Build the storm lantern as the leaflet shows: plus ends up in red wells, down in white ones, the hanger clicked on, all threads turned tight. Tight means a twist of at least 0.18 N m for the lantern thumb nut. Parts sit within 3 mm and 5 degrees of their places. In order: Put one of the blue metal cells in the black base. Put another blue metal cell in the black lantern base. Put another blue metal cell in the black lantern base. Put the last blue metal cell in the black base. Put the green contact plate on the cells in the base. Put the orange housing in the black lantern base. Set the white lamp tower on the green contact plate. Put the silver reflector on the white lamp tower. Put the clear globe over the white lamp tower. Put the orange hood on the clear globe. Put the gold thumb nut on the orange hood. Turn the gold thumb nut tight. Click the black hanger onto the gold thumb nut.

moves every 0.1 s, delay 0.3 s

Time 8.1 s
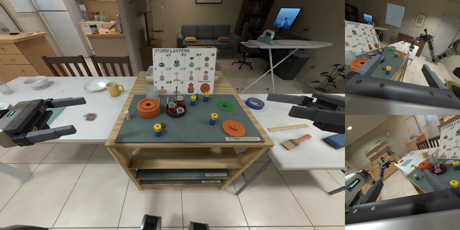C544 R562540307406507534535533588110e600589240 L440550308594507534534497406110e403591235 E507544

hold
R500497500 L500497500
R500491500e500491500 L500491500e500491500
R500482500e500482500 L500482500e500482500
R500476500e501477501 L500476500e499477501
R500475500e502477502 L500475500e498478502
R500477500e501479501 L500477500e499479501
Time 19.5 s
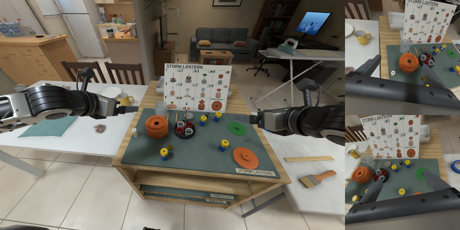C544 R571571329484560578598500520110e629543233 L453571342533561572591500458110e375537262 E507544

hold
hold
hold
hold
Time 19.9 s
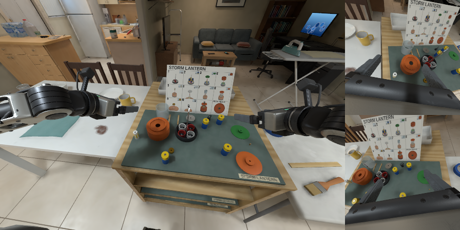C544 R571571329484560578598500520110e629543234 L453571343533560573591500458110e375538263 E507544

hold
E489506
E469518
E451529
E449530
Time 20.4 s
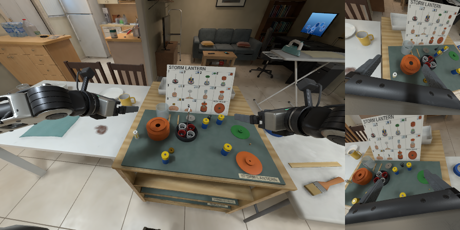C544 R571571330484560578598500521110e629542235 L452571342532560573591500459110e375537262 E506544

hold
hold
hold
hold
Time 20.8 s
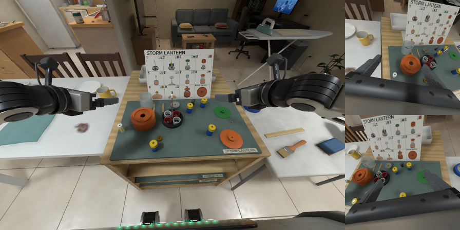C550 R551569343469560574592500539110e627541261 L432569332518560578597500477110e371536239 E495550

hold
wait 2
R498507502500503500500 L505501500499499497500
R496515503500506500500 L511502501497498494500
R495524503499510500500 L519505502495496490500
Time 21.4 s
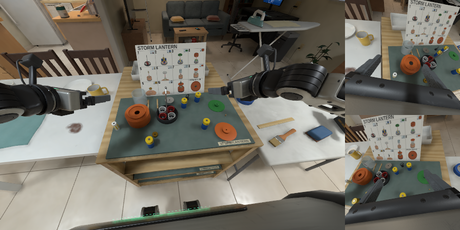C551 R548569344467560573591500541110e626540263 L430569331516560578598500479110e371535236 E494551

R494530502499514500500 L523506503494494486500
R493535498500516500500 L526507503493494485500
R493537492500516499460 L528508503493494484500
R494537487500517499460 L528508502493494484500
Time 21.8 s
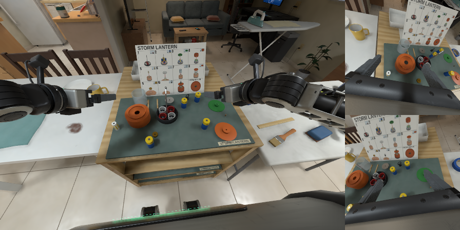C551 R546578345478561576596500527110e621551268 L438570332521562575598484486110e372540242 E494551

R495536484500517500460 L528508502493494484500
R495535484500516500487 L528508502493494484500
R496532488499514500500 L528508503493494484500
R497524493499510500500 L528508503493494484500
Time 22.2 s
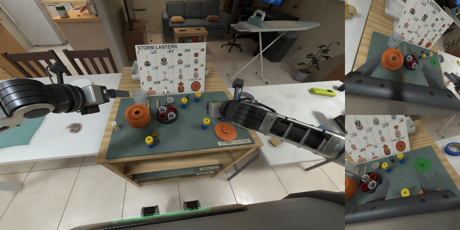C551 R544594340498561579600500502065e612569270 L450574333530564571592460497110e376547251 E494551

R498516496500507499500 L528508503493495484460
R500509498 L528507503493495484460
R500504500500501500500 L528507502493494484461
L528508503493494484500
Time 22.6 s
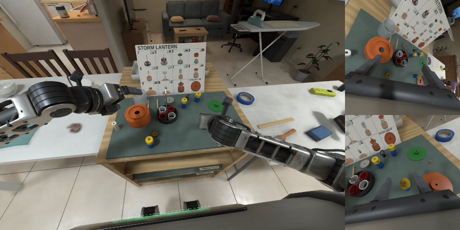C551 R542605336511561578599500486059e604578269 L462577334539563567579440511099e381555258 E494551

R500500500 L528508503492494484500
L528508503492494484500
L528507503493494484500
L528508503493494484500
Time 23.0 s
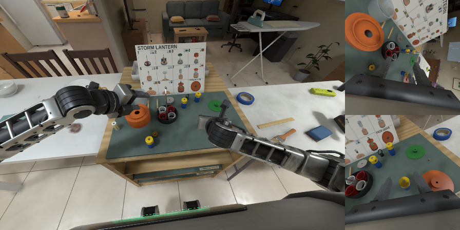C551 R542606336512561578599500485059e603579269 L475581336548560564561425525060e388564263 E494551

L527508503493494484500
L527507503493494484500
L527507503493494484500
L527507503493494484500
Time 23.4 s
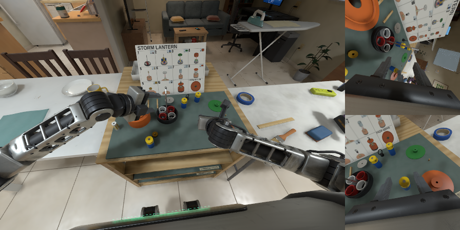C551 R542606336512561578599500485059e603579269 L487584337557554562538416538060e397573265 E494551

L526508503493494484500
L525508503494494484500
L523508503494494486500
L518506502495496489500
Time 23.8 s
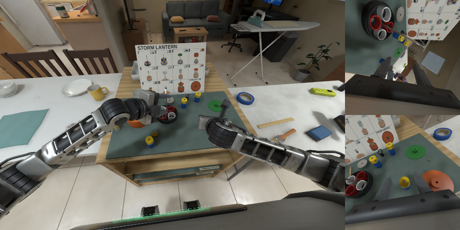C551 R542606336512561578599500485059e603579269 L499587338563546562513415550060e407582264 E494551

L512504501497497493500
L505502501499498497500
L502501500
L500500500500500499500
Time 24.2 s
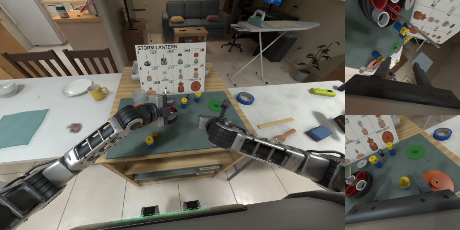C551 R542606336512561578599500485059e603579269 L507590340566540563495418557060e416589262 E494551

hold
hold
hold
hold
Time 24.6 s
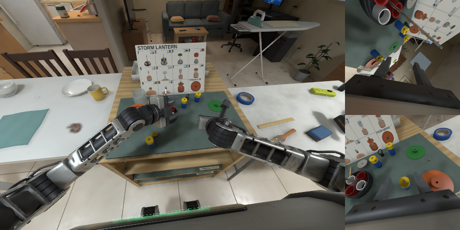C551 R542606336512561578599500485059e603579269 L507590340567539564493418557060e416589261 E494551

R500508502
R501515504
R501519504
R500520504
R500518503
R500514502
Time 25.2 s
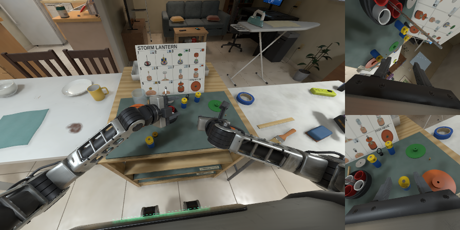C551 R543610337512561578599500485059e603579268 L507590340567539564494418557060e416589261 E494551

R501509501
R500504501
hold
hold
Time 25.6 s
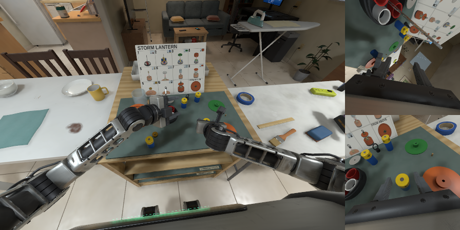C551 R543617339512561578599500485059e602581267 L507590340567539564494418557060e416589261 E494551

R500500500500500500460
R500500500500500500460
R500500500500500500460
R500500500500500500490
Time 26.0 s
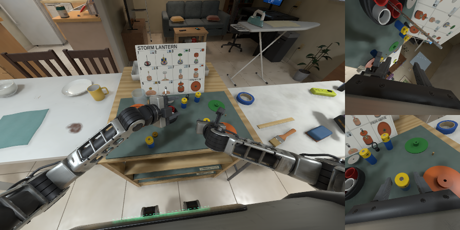C551 R543618339512561578599500485059e602581267 L507590340567539564494418557060e416589261 E494551

R500499500500500500490
R500492500499501501490
R500485501499501502500
R498483502498501506500
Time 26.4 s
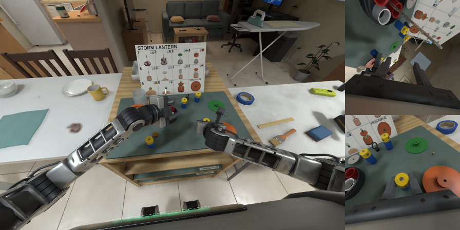C551 R543618339512561578599500485033e602581267 L507590340567539564494418557060e416589261 E494551

R496485502497502511500
R495486503497503514500
R495487504496503516500
R494488504495503518500
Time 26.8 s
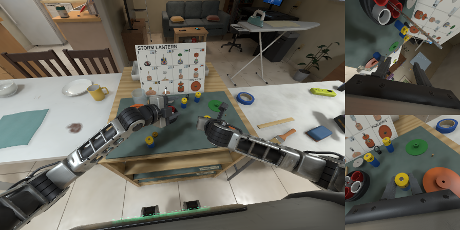C551 R542612339508565576598509483033e604579268 L507590340567539564494418557060e416589261 E494551

R494490504495503518500
R494491504495503518500
R493490504495503518500
R492490504495503518500
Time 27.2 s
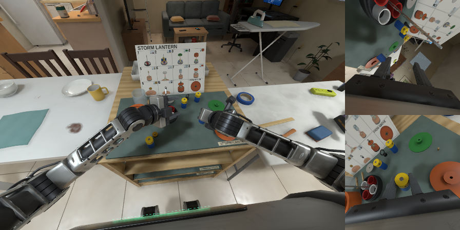C551 R540607341494570571592532477033e606576268 L507590340567539564494418557060e416589261 E494551

R492491504495503518500
R492491503495503518500e502500496
R491491503495503518500
R490492503495503518500
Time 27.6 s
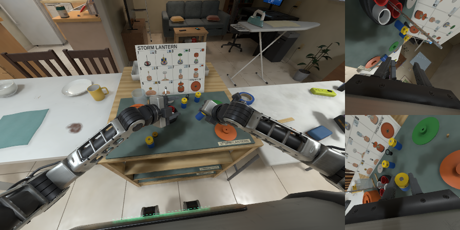C551 R536603343477572566579553469033e608574267 L507590340567539564494418557060e416589261 E494551

R490491504495504518500
R489492503495504518500
R488492503495503518500
R489492502495503518500
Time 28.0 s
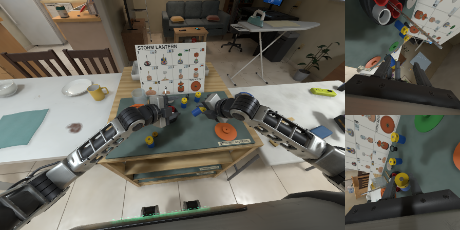C551 R532599344461568562560570461033e609575266 L507590340567539564494418557060e416589261 E494551

R489492501495503518500
R489493500495503517500
R489493500495503517500
R490493498495503517500e495508490
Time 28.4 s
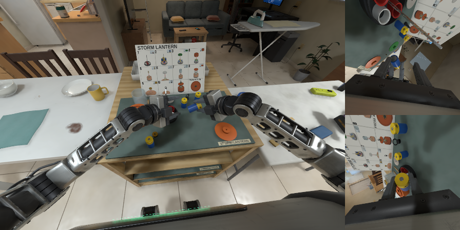C551 R527595345446560559537580453033e608576264 L507590340567539564494418557060e416589261 E494551

R491494497496503516500e495509489
R493497497497502512500
R495498497498502508500
R498499498499501505500
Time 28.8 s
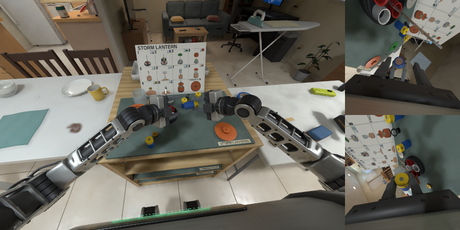C551 R523593345435550558514583445033e606580261 L507590340567539564494418557060e416589261 E494551

R499499499
hold
hold
hold
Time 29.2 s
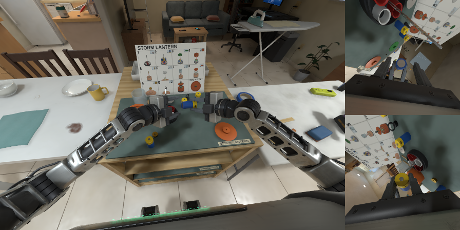C551 R521592344432545558507582444033e606581259 L507590340567539564494418557060e416589261 E494551

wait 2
L505502502500498502500
L510503505499495504500
L514504506499495504500
L516504506500496503500
L516503505
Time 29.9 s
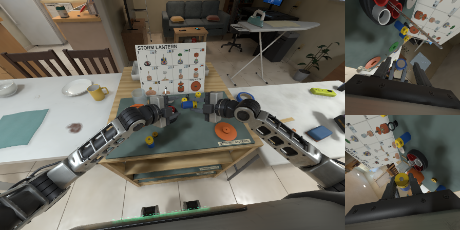C551 R521592344432545558507582444033e606581259 L509591340565540565494418557060e420591262 E494551

L514502503
L508501502
L503500501
hold
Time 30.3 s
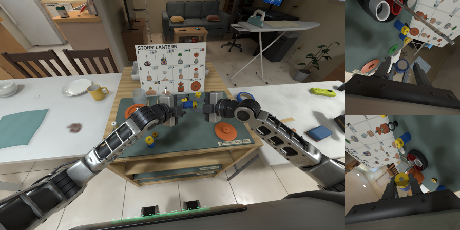C551 R521592344432545558507582444033e606581259 L515592343560543568494418557060e428592264 E494551

hold
L500500500500500500460
L500500500500500500460
L500500500500500500460
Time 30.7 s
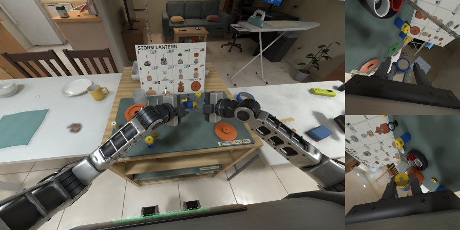C551 R521592344432545558507582444033e606581259 L517592343560543568494418557060e429592265 E494551

L500500500500500500490
L500500500500500500490
L500500500500500500490
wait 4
R500500500499500500517
hold
R500500500500500500500
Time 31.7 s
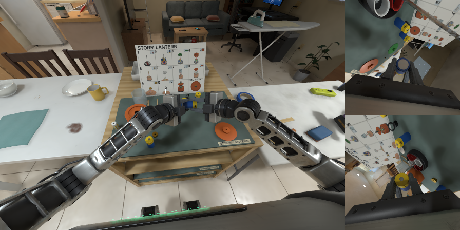C551 R521592344432545558507582444033e606581259 L517592343560543568494418557032e429592265 E494551

hold
R505499499
R514498498
R521497498
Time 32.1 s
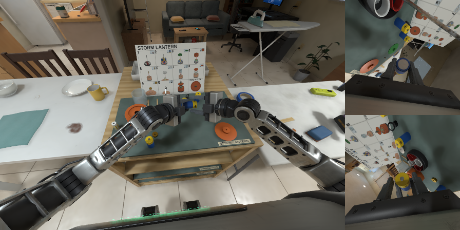C551 R521592344432545558507582443050e606581259 L517593343560543568494418557032e429592265 E494551

R522497499501499499500
R520497500503497496500 L497500500501501501500
R518498501506496492500 L494501500502503503500
R516499501508494489500 L489502501505505506500
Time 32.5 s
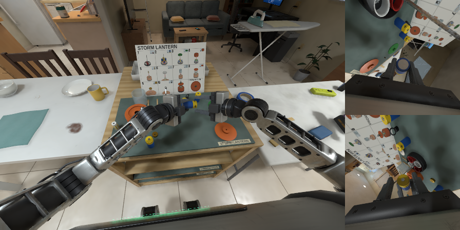C551 R529591343432546558508582444050e612574257 L517592343560543568494418557032e429592265 E494551

R514499501509493487500 L485503501507508510500
R513499503510492486500 L482503502508510512500
R511498504510492486500 L480503502509510512500
R510498505510492486500 L480503503510511512500
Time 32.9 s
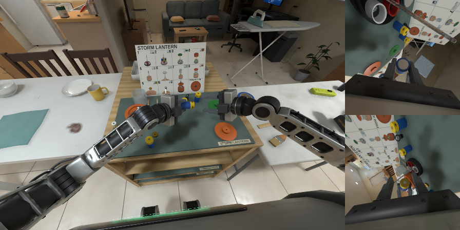C551 R536590344435550557525585454050e618565257 L512594343561544566506414551032e422589267 E494551

R508498506510492486500 L480503503509511512500
R506499507510492486500 L480504504509510513500
R504498508511492486500 L480504504509510513500
R503498509511493486500 L480503505509511512500
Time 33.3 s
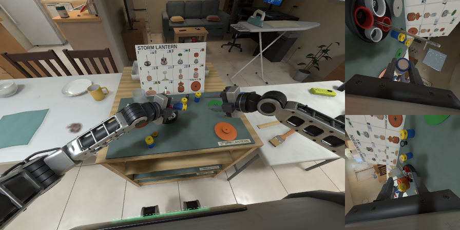C551 R540590346439554557548583472050e621560259 L504595345563547562530412536032e410581270 E494551

R502498511510493486500 L480502505509511512500e481479504
R501498511510492486500 L480502505509511513500
R500498512510492486500 L480502506509511513500
R499497512510492486510 L480502507510510512500
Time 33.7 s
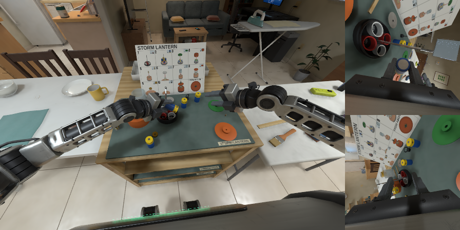C551 R542589350444558560567574491050e620560263 L495596346563550559551416517032e401571272 E494551

R499497512510492486500 L480502507510510512500
R499497512510492486500 L481502507509511513500
R499497513510493486500 L483502508509511513500
R499497513511493486500 L485502508509511512500
